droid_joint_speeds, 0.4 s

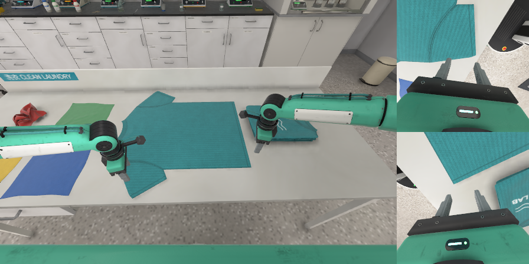R joints 92 47 -113 103 86 -69 -20, 564 -254 931, -1 -1 -100, 97 -24 -1, 57. L joints 88 60 -112 125 75 -72 -8, 438 276 929, -1 1 -100, -97 -26 1, 57. Torso joints 718. Base. Head 0 49. Camera 134 0 1506, 66 0 -75, 0 -100 0

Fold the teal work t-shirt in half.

[-0.20, -0.13, -0.06, -0.08, -0.18, 0.18, -0.40, 0.53, -0.20, 0.01, -0.16, -0.05, -0.29, 0.22, -0.44, 0.53, 0.002, 0.000, 0.000, 0.000, 0.00, 0.00]
